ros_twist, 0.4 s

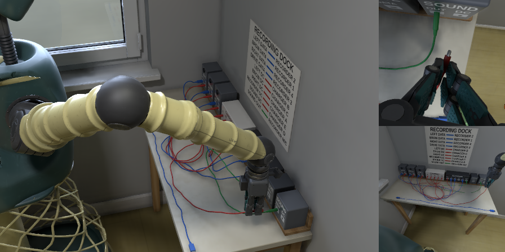R 646 -570 860, 0 0 -100, -31 -95 0, 8. Base. Camera 76 -1418 1904, 31 75 -59, 92 -38 0

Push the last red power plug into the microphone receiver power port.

twist: {linear: {x: 0.063, y: -0.053, z: -0.075}, angular: {x: 0.00, y: 0.01, z: 0.38}}
gripper: {position: 0.000}
cmd_vel: {linear: {x: 0.000, y: 0.000}, angular: {z: 0.000}}
